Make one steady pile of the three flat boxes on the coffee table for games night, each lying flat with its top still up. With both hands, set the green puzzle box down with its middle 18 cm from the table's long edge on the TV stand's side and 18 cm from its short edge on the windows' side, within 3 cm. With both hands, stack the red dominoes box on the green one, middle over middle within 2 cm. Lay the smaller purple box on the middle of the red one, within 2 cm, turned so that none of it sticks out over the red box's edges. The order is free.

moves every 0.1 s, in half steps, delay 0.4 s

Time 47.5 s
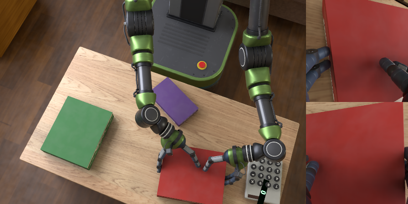C569 R519820306520570432403524496126t500428646i512576645m488576645e484763427 L553819298448577464416461539077t500545645i512450646m488451646e587772397

R502492504i500489504m500489504 L492496504i500511501m500511501
R498480506i500489504m500489504 L485484506i500512501m500512501
R480468512i500488504m500488504 L469472513i500513500
R458458520i500487504m500487504 L444462522500500503500m500512500
R431456529500496497500i500486504m500486504 L417458533i500513500m500513500
R409456537500494497500i500485504m500485504 L394458543499498502500i500513499
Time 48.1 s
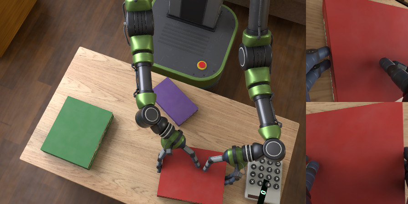C569 R518820306520571432403524496126t500428646i512575645m488575645e484764428 L553819298448577464416461539076t500545645i512452647m488452647e587772397

R392456542498492499500 L378458551499498502500i500514499m500514499
R384458546i500485504m500485504 L369458554500498503500
R383458547500492500500i500485504m500484504 L368458556500498503500i500515499m500514499
R384460546501492498500i500484505 L368458556499498504500m500514499
